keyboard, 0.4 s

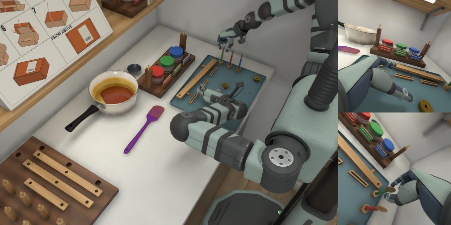R 277 870 1147, 1 100 0, -84 1 55, 11, tips 13 22 104, 13 56 106, 5 36 62, -9 34 55. L 209 921 944, 10 40 91, 99 1 -12, 79, tips 12 7 104, 19 -82 106, 6 -86 105, -8 -34 55. Base. Camera 971, 3 76 65, 100 -3 0

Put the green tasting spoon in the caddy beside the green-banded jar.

R> x11 thumb 0 8 1 index 1 -7 1
